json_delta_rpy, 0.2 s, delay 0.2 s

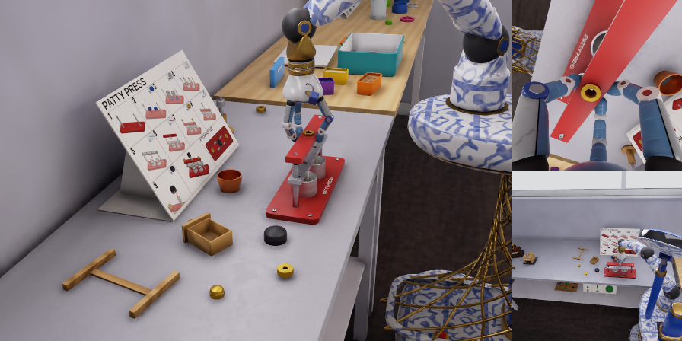R 439 383 134, -7 3 -100, 100 -1 -7, 32, tips 0 -32 147, 14 15 143, -13 15 143. Base. Camera 141 1596 669, 29 -85 -45, -95 -31 -3

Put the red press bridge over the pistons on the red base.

{"arm": {"position": {"x": 0.0, "y": 0.0, "z": -1.2}, "grip": 0.12, "thumb": {"thumb_x": 0.0, "thumb_y": -3.0, "thumb_z": 1.4}, "index": {"index_x": 0.6, "index_y": 2.0, "index_z": 0.7}, "middle": {"middle_x": -1.2, "middle_y": 2.1, "middle_z": 0.7}}}
